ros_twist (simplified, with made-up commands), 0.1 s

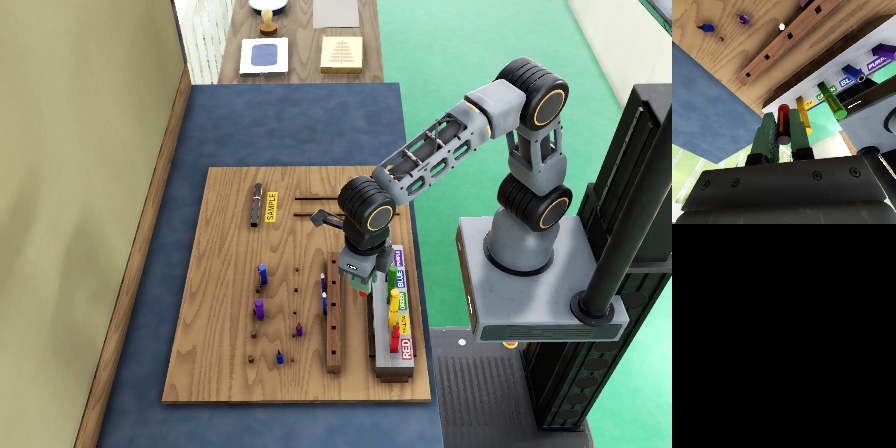R 422 237 198, 0 0 -100, -47 -88 0, 16. Base. Camera 466 934 1088, 0 -68 -73, -100 0 -1

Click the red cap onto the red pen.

twist: {linear: {x: -0.146, y: 0.133, z: 0.030}, angular: {x: 0.01, y: 0.03, z: 0.34}}
gripper: {position: 0.000}
cmd_vel: {linear: {x: 0.000, y: 0.000}, angular: {z: 0.00}}
